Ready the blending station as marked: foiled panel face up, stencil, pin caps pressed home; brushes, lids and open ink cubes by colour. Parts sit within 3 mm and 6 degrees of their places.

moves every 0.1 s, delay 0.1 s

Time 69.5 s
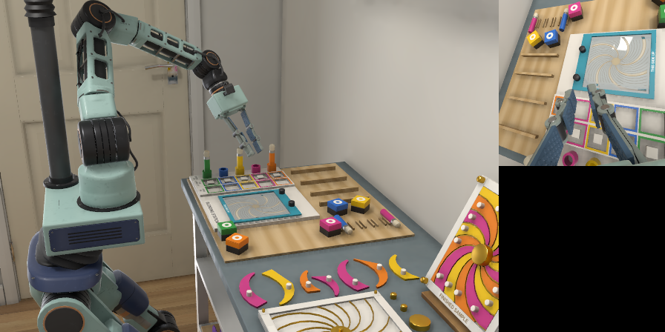C521 R506651661546579460422515440021e402558652

R553506466518503507500
R552505468517502507500
R552504467517502507500e560488470
R550505468517502506500e557495471
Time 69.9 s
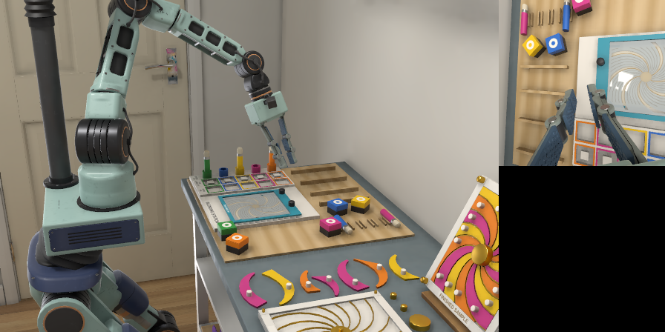C521 R532654644534593483417521449021e435547638

R550505469516502506500
R550505469516502507500
R551506468517502507500
R552506467517502507500
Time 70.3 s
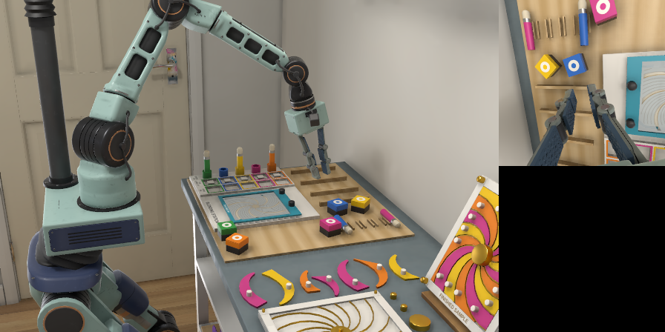C521 R550656632525597502413523457021e455548627

R554506467517503507500
R553507468518503507500
R552507469517502507500
R549508470516502506500
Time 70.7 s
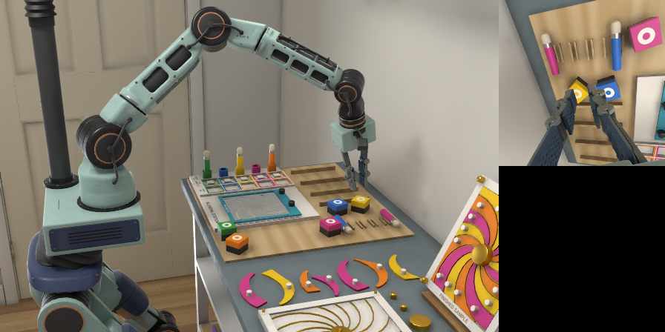C521 R576658615514595529408523468021e488566604

R539513476514502505500
R527517483510502504500
R515524491506501502500
R505522499
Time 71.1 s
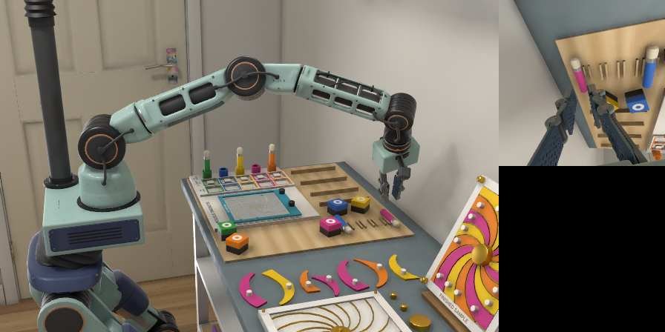C521 R592664605508589545406521475021e501588588

R501512501
hold
hold
hold
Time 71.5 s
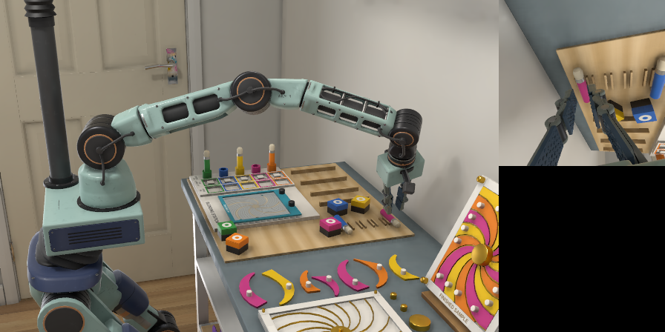C521 R592669605508588546406522475021e502590588

R501503500499500501500
R503506501499500503500
R503508501499500504500
R503508501499500503500
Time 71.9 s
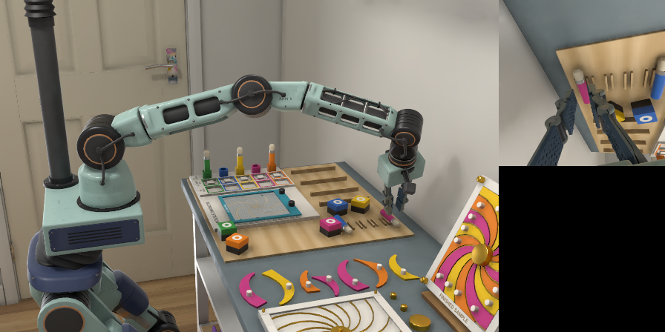C521 R593670605506589545405519475021e503596587

R502510500
R502513500
R503513501
R502512501
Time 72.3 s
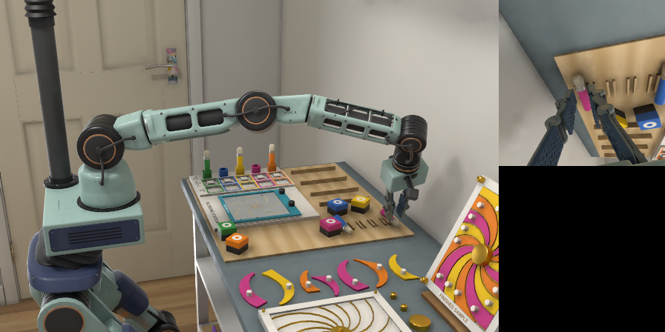C521 R594674605504589544405517474021e504601586

R502509501
R501505500
R500503500
R501501500
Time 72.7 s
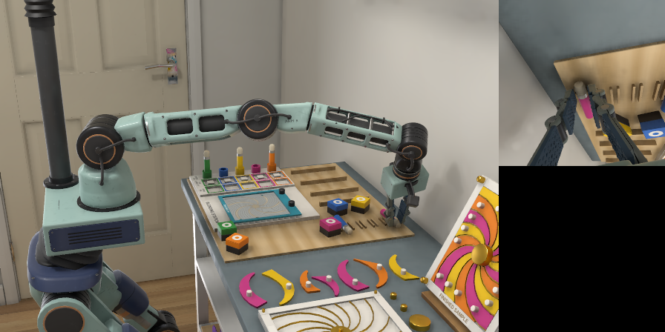C521 R595679606504589545405517475021e505605585

hold
R500501500500500501492
hold
hold
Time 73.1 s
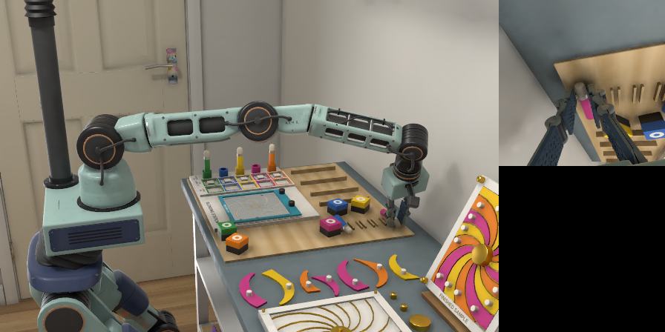C521 R595679606503589545405516474018e505607584

hold
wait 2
R500488500
R499476501500500499500
R493471507497500498500
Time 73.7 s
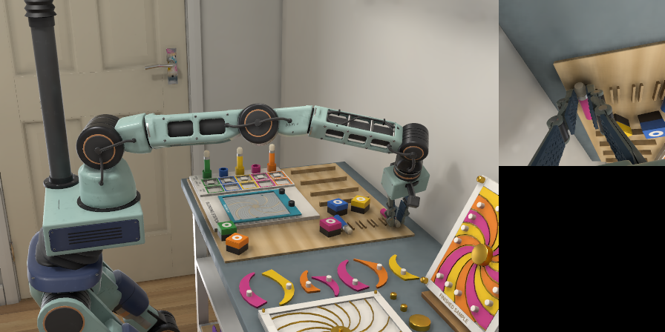C521 R595675606504589545405516475017e505603585

R486473513494499498500
R483473517492499497500
R476479523488498496500e472448547
R467488532484498494500e461447559
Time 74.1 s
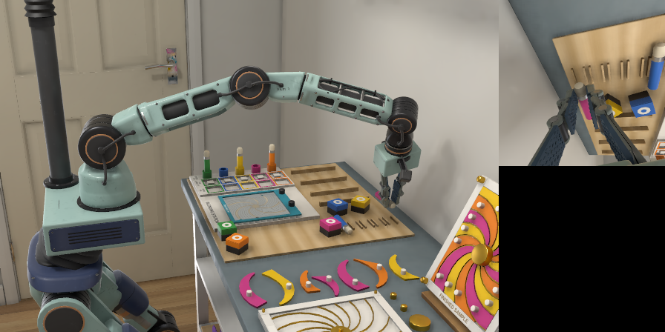C521 R590665610507592539406518473017e499585595

R459493540482497493500e451451562
R456494541480497493500
R455494543479497493500
R454494545479497492500
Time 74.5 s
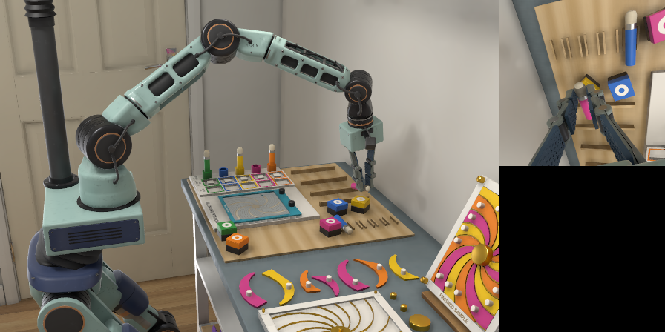C521 R571660629517598511409520463017e473561626

R455494544479497492500
R454493545479497492500
R454494545479498492500
R456494543479498492500e442524547
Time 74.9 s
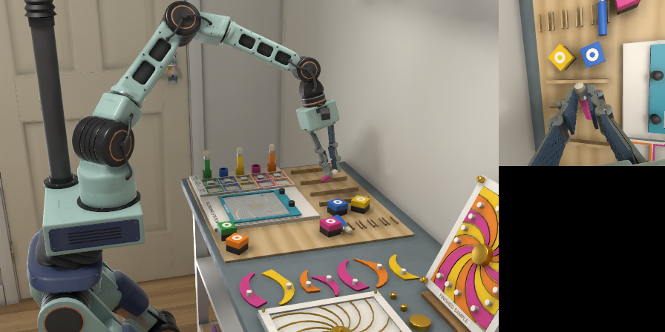C521 R552657648530594482414518452017e447561648

R456494544479497492500e444531543
R455493545479497492500
R455493545479498492500
R456494544480498492500
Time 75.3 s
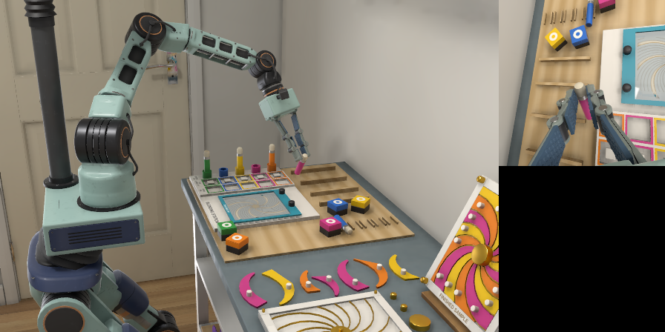C521 R535654665541582459418513445017e429571661

R455495545480497492500
R454494545479497491500
R457496542480497492500
R462501537482498493500
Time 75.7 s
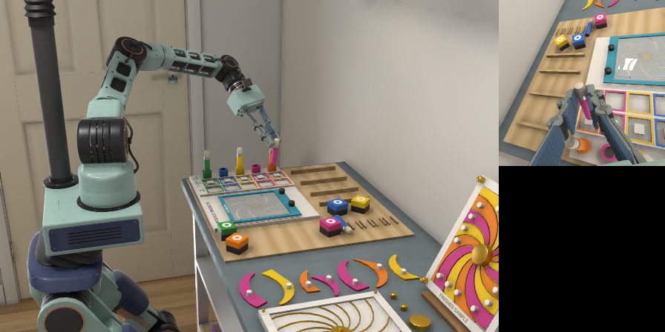C521 R515650685552559439421506438017e415589671

R472509527487499495500
R485519515493500498500
R495521505497500500500
R500513500
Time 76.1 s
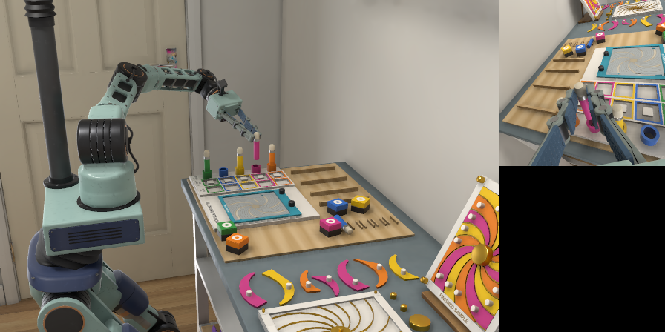C521 R503654698558541430423500436017e415607675

hold
hold
hold
R501502500
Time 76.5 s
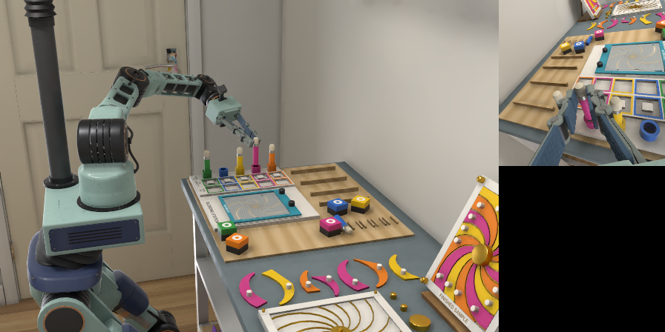C521 R503656698558541430423499436017e415608675

R501504500
R500505500
R500505500
R500503500
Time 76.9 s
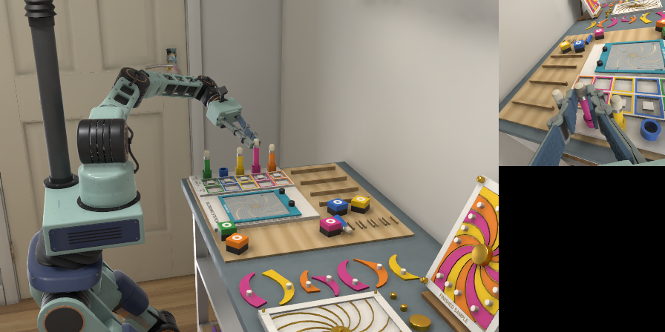C521 R503658698558542430423499436017e416608675

hold
hold
R500505500
R500509500
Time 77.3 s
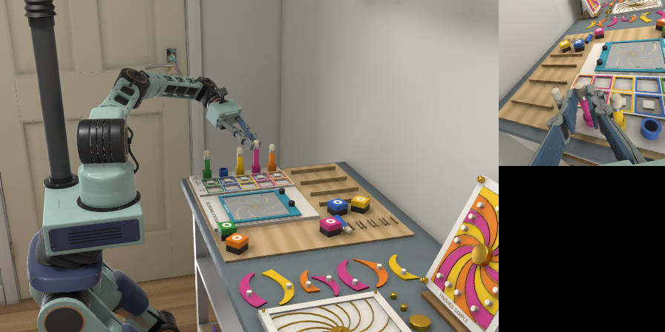C521 R503659698558542430423499436017e416609675

R500511500
R500509500
R500505500
R500502500500500500510
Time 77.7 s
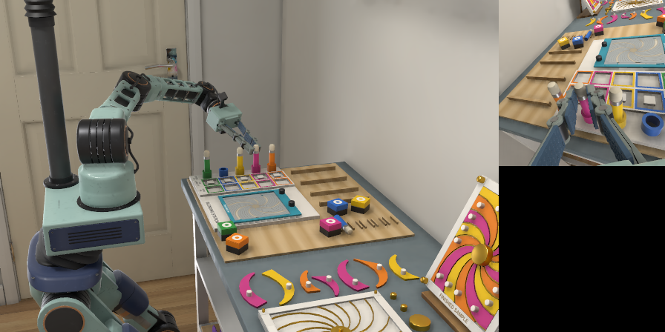C521 R503663698558541430423499436017e416611675

R500500500500500500508
hold
hold
hold
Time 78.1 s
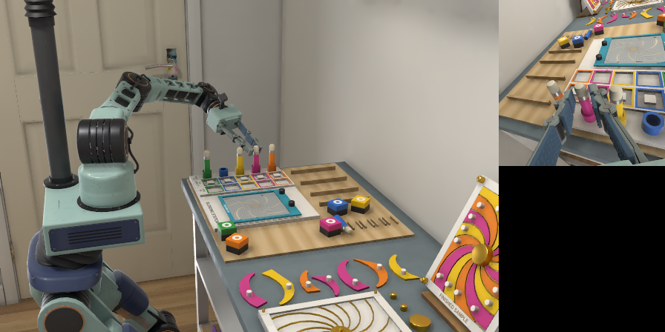C521 R503663698558541430423499436025e416611675

hold
R496488504
R495475505501500501500
R504467493505501503500
R516467476510503506511e489454492
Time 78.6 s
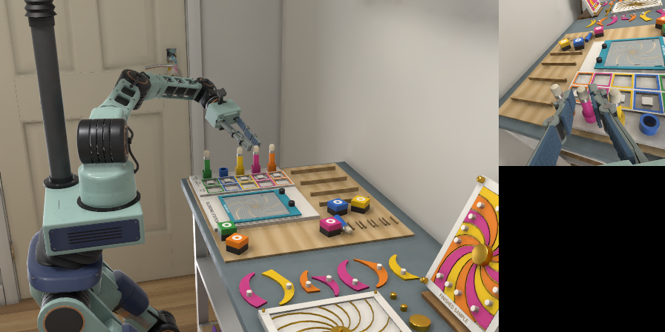C521 R502656699558543431423499436025e415604674

R527482459516505509500
R534499448520506511500
R535508445521506512500
R536508444522507513500
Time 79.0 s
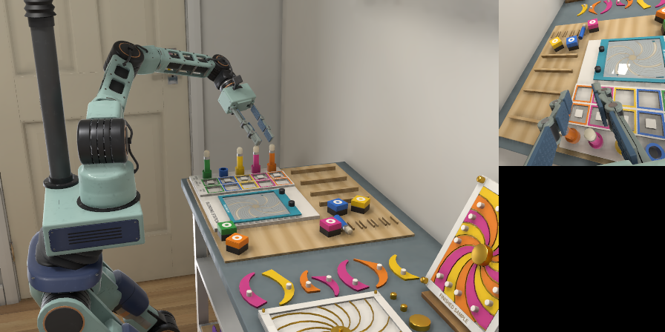C521 R514650680545567441418503442036e416580667

R536508444522507513500
R537508444522506513500
R535507446521506512500
R536506446521506512500
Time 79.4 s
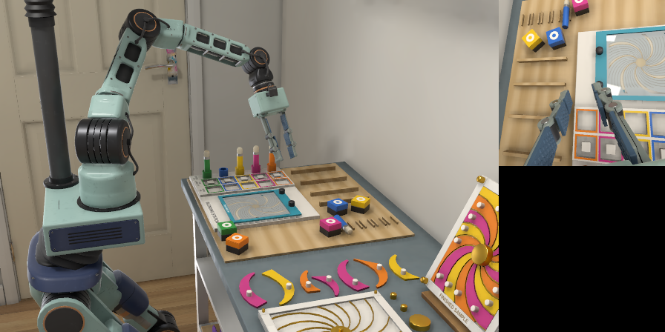C521 R529654655524590464412504452036e436560652

R536506446521506512500e558481456
R537506444522507512500e561491453
R536507446522506512500e563501451
R537506445522506512500
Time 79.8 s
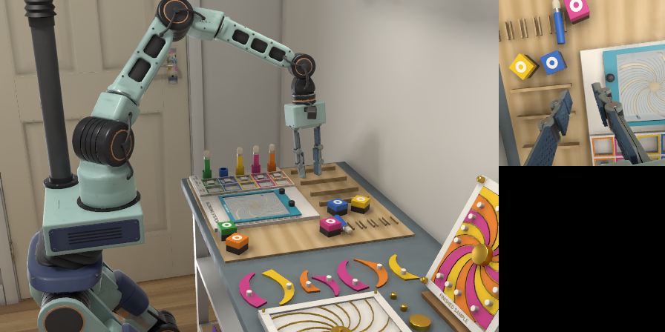C521 R543657634507599490408502461036e456555637

R537506446521506512500
R537507445521507512500
R532511450519506511500
R526515459516505509500
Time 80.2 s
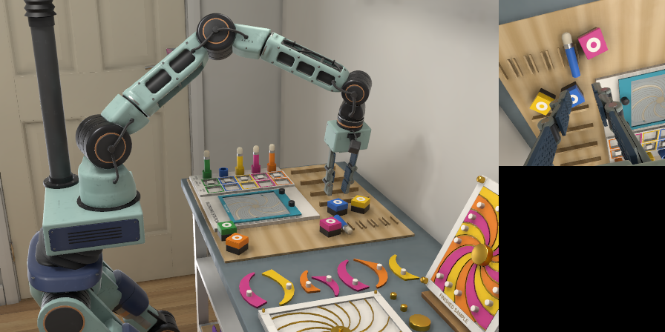C521 R560660608487596526404495471036e490570605

R516521475510503505500
R506525489504502501500
R500516499501501500500
R500505500
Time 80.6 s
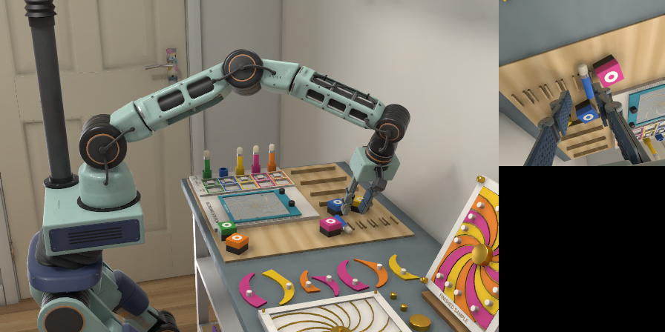C521 R566668598482590539404492474036e497580595

hold
hold
R500506500
R500511500
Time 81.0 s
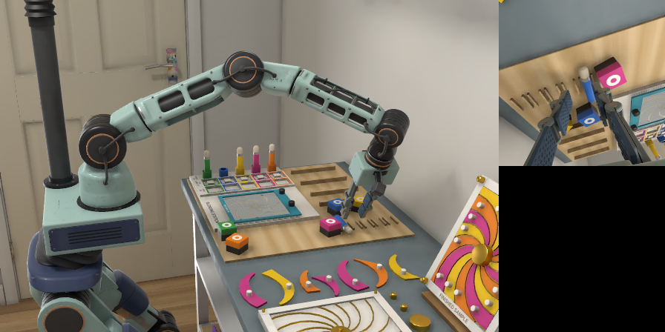C521 R566669598482590539404492474036e498581595

R499513500
R499511500
R499509499
R498506499
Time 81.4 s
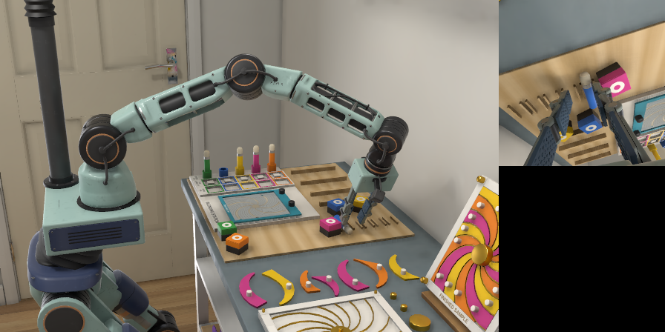C521 R566675598482590539404492474036e499583595

R497504499
R497505500
R496507500
R495508499
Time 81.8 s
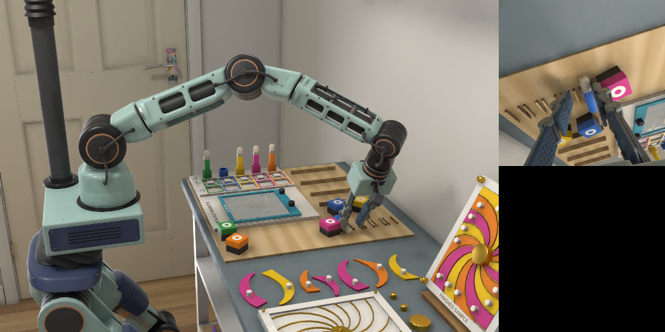C521 R565676598482590540404492475035e498582595

R496503499e498498505
R496499499
R497500499
hold
